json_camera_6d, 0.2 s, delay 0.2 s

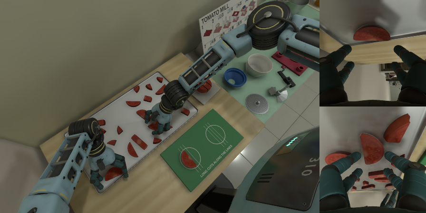R -26 82 701, -37 58 73, 53 77 -35, 41, tips 19 -29 131, 19 29 131, -19 29 131, -19 -29 131. L -172 256 589, 23 84 49, 91 -36 19, 76, tips 19 46 131, 19 -46 131, -19 -46 131, -19 46 131. Base. Camera 1554, 2 -43 -90
{"right": {"position": [-0.026, 0.082, 0.701], "rotation": [0.764, -0.260, 0.590, 0.530, 0.774, -0.346], "gripper": 0.041, "thumb": [0.019, -0.029, 0.131], "index": [0.019, 0.029, 0.131], "middle": [-0.019, 0.029, 0.131], "ring": [-0.019, -0.029, 0.131]}, "left": {"position": [-0.172, 0.256, 0.589], "rotation": [-0.334, -0.407, 0.850, 0.914, -0.361, 0.187], "gripper": 0.076, "thumb": [0.019, 0.046, 0.131], "index": [0.019, -0.046, 0.131], "middle": [-0.019, -0.046, 0.131], "ring": [-0.019, 0.046, 0.131]}, "base": [0.000, 0.000, 0.000]}

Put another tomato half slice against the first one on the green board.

{"right": {"position": [-0.026, 0.085, 0.707], "rotation": [0.764, -0.259, 0.591, 0.529, 0.775, -0.345], "gripper": 0.042, "thumb": [0.019, -0.029, 0.131], "index": [0.019, 0.029, 0.131], "middle": [-0.019, 0.029, 0.131], "ring": [-0.019, -0.029, 0.131]}, "left": {"position": [-0.172, 0.256, 0.589], "rotation": [-0.335, -0.407, 0.850, 0.914, -0.361, 0.187], "gripper": 0.077, "thumb": [0.019, 0.046, 0.131], "index": [0.019, -0.047, 0.131], "middle": [-0.019, -0.046, 0.131], "ring": [-0.019, 0.046, 0.131]}, "base": [0.000, 0.000, 0.000]}
